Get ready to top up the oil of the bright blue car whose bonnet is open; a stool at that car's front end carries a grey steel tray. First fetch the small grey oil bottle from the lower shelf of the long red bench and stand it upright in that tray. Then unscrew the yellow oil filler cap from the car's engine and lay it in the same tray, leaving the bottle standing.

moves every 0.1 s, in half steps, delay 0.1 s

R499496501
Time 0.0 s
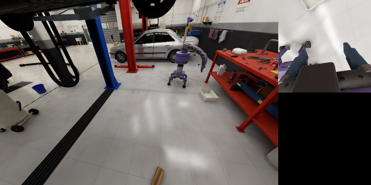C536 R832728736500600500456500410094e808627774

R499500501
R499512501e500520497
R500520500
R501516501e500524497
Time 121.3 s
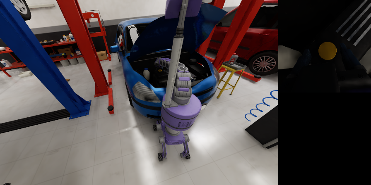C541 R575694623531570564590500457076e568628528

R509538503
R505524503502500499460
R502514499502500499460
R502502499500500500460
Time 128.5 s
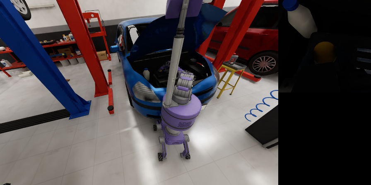C541 R575703625461569561584500554056e605652527

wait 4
R499496496500500500513
hold
hold
hold
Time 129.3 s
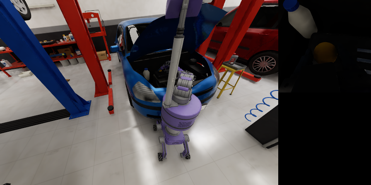C541 R575703625461569561584500554069e605652527

hold
R499498498500506500500
R498498501502516501500
R498494501502528501500e484458494
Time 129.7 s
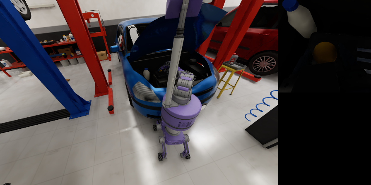C541 R575704625462569562585500552069e605652527

R501494498500536500500
R501498498499540498500
R504496499499540498500e440446508
R504492499502540499500e433456507
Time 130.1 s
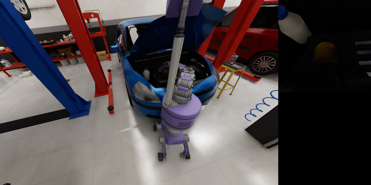C541 R575704625478568569595500531069e598638526

R504490501502534499500e428454517
R499490498500528500500e425460516
R499498496498528501500e434482511
R497494497500530500500
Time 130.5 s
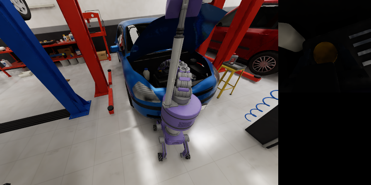C541 R576704625495568573600500506069e585628528

R499500496498538499500e424510504
R502498499499546498500
R508494500501546498500
R507496496501542498500
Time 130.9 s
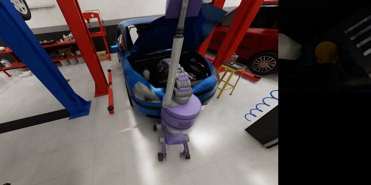C541 R576703625514569571598501480069e571627529

R508494498501536498500
R506496498499526498460
R506496498499514498460
R505500496499506498460
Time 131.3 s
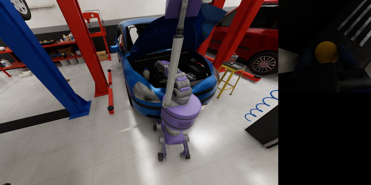C541 R576703625532568566590501456069e561633529

hold
R501494498500500500460
R496494501500498500460
R496494501500498500490
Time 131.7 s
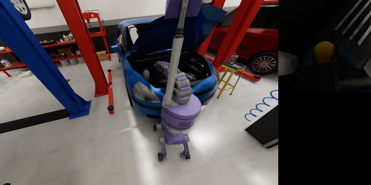C541 R577704625534568565589500454057e560635529

R496494501500490500490
R496494499500478500490
R494494500501468502500
R494494500500462500500
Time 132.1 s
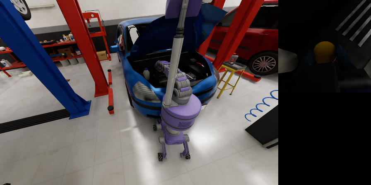C541 R577704625529568567592500460057e562632529

R492494500500458500500
R494494500501458502500
R494494502500462500500
R498494501500468500500
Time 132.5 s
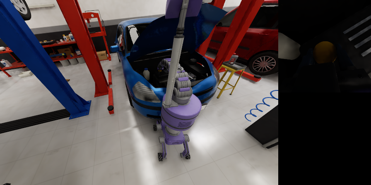C541 R576704625506569573600500492057e579626529

R496496501502470499500e570530496
R496496501502470499500
R494498500500466500500
R494498500500462500500
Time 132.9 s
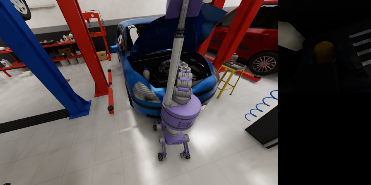C541 R576703625489569572599500515057e595635526

R492496500502460499500e553580497
R490496501502458501500e536572508
R490496501502462501500e521568515
R492496500502470501500e508562514
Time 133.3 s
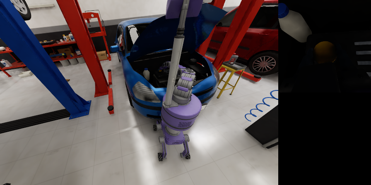C541 R575703625471569566592500540057e603646525

R492496500502480501513e498550513
hold
hold
hold
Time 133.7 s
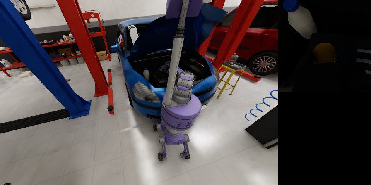C541 R575703625461568562584500554069e605653527

R501496496500506500500
R501496498500514500500
R501496498500524500500e489466493
R504494499500534500500e479460492
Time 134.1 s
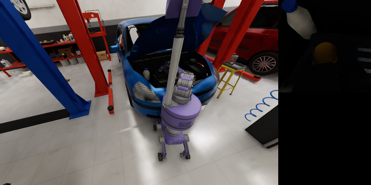C541 R574703625464568563587500550070e605651526

R502494499502540499500e462444499
R503498497500544500500
R504496499499544498500e424430517
R504488499501542498500e418442518
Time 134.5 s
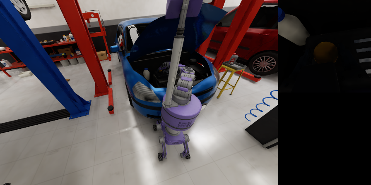C541 R575704625482568571597500524070e597638526

R499492498500538500500e420462518
R497494497500540500500e424484512
R501496498499546498500
R506496500499548498500
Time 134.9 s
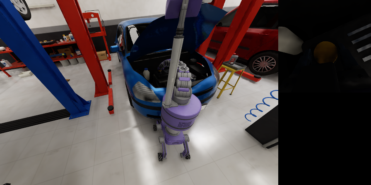C541 R576703625504568573600501495070e581628528

R506494500501546498500
R506494498501542498500
R506494498500534500500
R507500496500522500460
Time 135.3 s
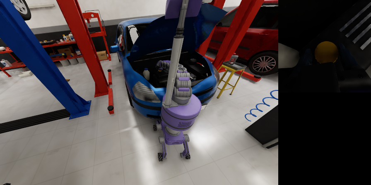C541 R576703625529568567592500460070e568636529

R505496496499512498460
R503498497499504498460
R498498499500500500460
R498498499500500500490
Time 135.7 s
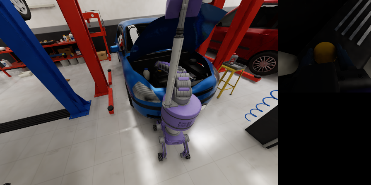C541 R577703625534568565588500453057e567638529

R498498499500500500490
R496498499500494500490
R496498499500486500500
R496498499500476500500
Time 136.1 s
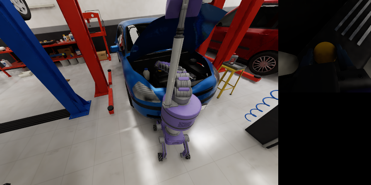C541 R577703625533568565589500454057e568637529

R494498500500466500500
R494498500500458500500
R491498498500454500500
R493498498500454500500
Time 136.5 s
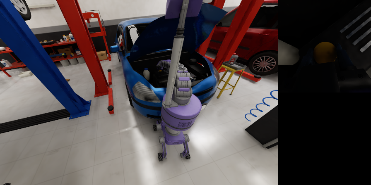C541 R576703625514568572598500481057e577628529

R496498499500460500500e569518492
R498500499500464500500
R498500499500464500500e581562486
R494500500500462500500
